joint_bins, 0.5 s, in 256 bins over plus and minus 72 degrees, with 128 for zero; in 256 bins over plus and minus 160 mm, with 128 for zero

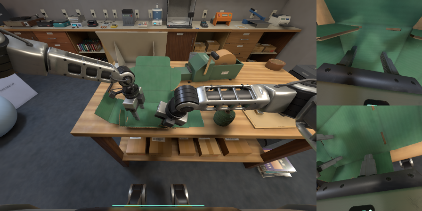R joints 74 32 -92 121 59 -73 -74, 374 -24 38, 24 25 -94, -22 -93 -30, 0. L joints 100 26 -124 94 -76 54 138, 446 94 16, -3 -13 -99, 98 -20 0, 65. Torso joints 390. Base. Head 0 49. Camera 116 0 441, 66 0 -75, 0 -100 0

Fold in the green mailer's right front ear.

135 144 133 121 152 127 102 1 128 128 128 128 128 128 128 150 128 128 128 128 128 128
